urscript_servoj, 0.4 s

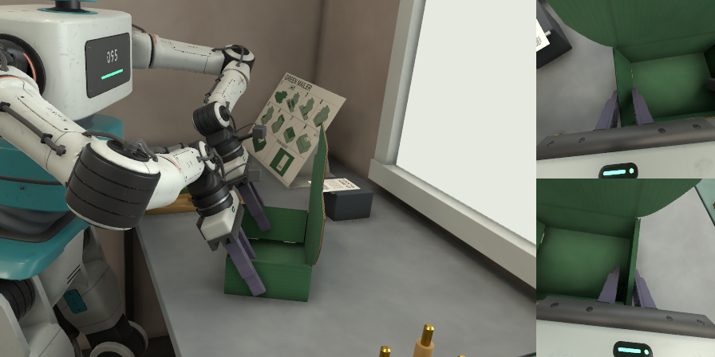R joints 77 35 -103 121 40 -78 94, 458 -101 25, 50 3 -87, 4 -100 -1, 26. L joints 84 34 -107 125 43 -82 102, 446 112 49, 51 2 -86, 5 -100 0, 26. Torso joints 357. Base. Camera 515 -913 536, -6 93 -35, 99 10 8
servoj([1.3425, 0.6050, -1.7973, 2.1083, 0.6897, -1.3603, 1.6325]) # right
rq_move(203) # right
servoj([1.4584, 0.5935, -1.8598, 2.1830, 0.7528, -1.4259, 1.7862]) # left
rq_move(203) # left
set_torso([0.357])
set_base([0.000, 0.000, 0.0000])

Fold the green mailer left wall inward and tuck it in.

servoj([1.4345, 0.6224, -1.7248, 2.2007, 0.8102, -1.4523, 1.6254]) # right
rq_move(211) # right
servoj([1.4613, 0.6302, -1.8605, 2.1974, 0.7532, -1.4147, 1.7707]) # left
rq_move(233) # left
